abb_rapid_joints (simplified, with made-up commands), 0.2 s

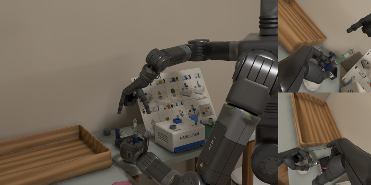R joints 87 34 -89 110 54 -76 72, 484 -66 204, -3 1 -100, 99 16 -3, 72, tips 15 -12 123, 15 106 124, 6 43 75, -10 40 66, -21 39 60. L joints 21 21 -52 86 64 3 51, 483 -60 75, 16 -98 -10, -99 -16 0, 14, tips 14 -31 124, 24 -59 126, 6 -60 125, -10 -43 56, -22 -42 51. Torso joints 340. Base. Camera -38 1088 600, 38 -89 -25, -92 -38 -5
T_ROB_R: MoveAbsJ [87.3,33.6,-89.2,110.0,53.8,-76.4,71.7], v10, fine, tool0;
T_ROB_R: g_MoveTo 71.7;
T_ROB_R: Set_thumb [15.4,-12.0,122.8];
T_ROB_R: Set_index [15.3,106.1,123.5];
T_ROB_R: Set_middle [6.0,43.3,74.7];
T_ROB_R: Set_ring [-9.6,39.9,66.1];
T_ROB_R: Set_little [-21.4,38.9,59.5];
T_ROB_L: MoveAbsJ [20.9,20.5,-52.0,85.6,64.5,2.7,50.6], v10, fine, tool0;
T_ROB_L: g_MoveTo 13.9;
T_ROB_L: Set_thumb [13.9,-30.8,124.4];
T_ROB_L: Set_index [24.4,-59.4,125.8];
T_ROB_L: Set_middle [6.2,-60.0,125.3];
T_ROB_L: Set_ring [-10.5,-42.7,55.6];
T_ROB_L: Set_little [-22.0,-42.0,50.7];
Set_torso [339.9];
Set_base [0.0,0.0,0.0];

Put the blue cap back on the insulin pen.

T_ROB_R: g_MoveTo 71.9;
T_ROB_R: Set_thumb [15.4,-12.1,122.8];
T_ROB_R: Set_index [15.0,105.5,123.8];
T_ROB_R: Set_middle [5.8,43.2,74.9];
T_ROB_R: Set_ring [-9.5,40.2,65.4];
T_ROB_R: Set_little [-20.8,38.6,59.6];
T_ROB_L: MoveAbsJ [20.8,20.5,-52.1,85.5,64.4,2.7,50.5], v10, fine, tool0;
T_ROB_L: g_MoveTo 0.3;
T_ROB_L: Set_thumb [15.4,-44.9,120.4];
T_ROB_L: Set_index [22.7,-51.6,123.1];
T_ROB_L: Set_middle [5.5,-53.8,122.1];
T_ROB_L: Set_ring [-10.7,-42.6,55.6];
T_ROB_L: Set_little [-21.3,-41.1,51.4];
